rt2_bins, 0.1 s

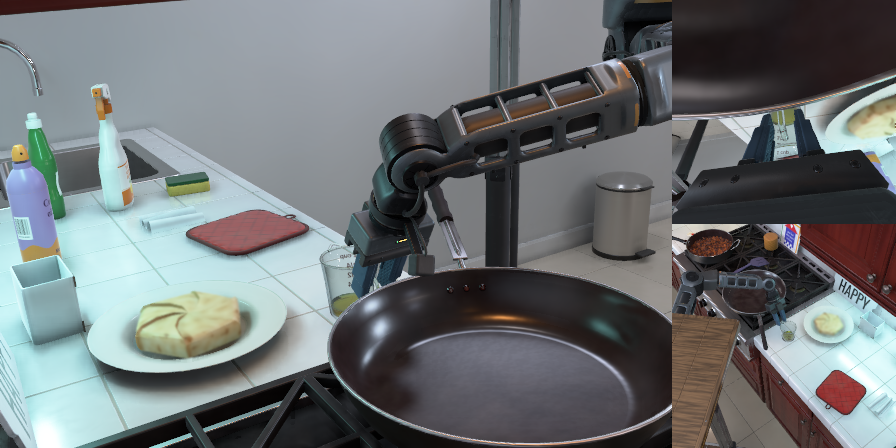R 768 -366 70, -33 -33 -89, 71 -70 0, 30. Camera 1618 -144 471, -90 -28 -34, -28 96 -6

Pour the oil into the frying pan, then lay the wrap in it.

0 128 128 128 128 128 128 254
